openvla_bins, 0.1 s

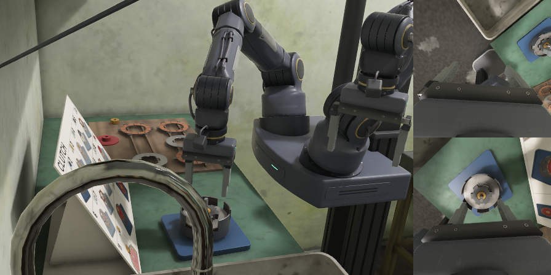R 1 115 1046, -6 93 36, -98 -12 15, 70. L 299 27 884, -6 93 37, -88 -22 43, 110. Base. Camera 611, 6 -93 -37

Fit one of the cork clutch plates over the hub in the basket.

128 118 142 127 134 130 91 128 128 128 128 128 128 255 128 128 128
